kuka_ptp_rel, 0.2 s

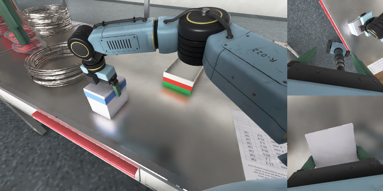R joints 95 4 -102 69 89 -85 111, 524 -8 97, 12 -13 -98, -72 -69 0, 99. L joints 128 37 -94 98 -57 104 -116, 384 163 368, 0 0 -100, 0 -100 0, 110. Torso joints 241. Camera 99 -25 456, 68 -22 -70, -31 -95 0

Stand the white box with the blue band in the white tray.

R: PTP_REL {A1 2.95, A2 0.02, A3 0.27, A4 -0.11, A5 2.59, A6 -1.49, A7 -0.70}
R: GRIP(96.3)
L: PTP_REL {A1 -0.10, A2 0.03, A3 -0.05, A4 0.07, A5 -0.08, A6 -0.10, A7 -0.01}
SET_torso({t1 0.9})
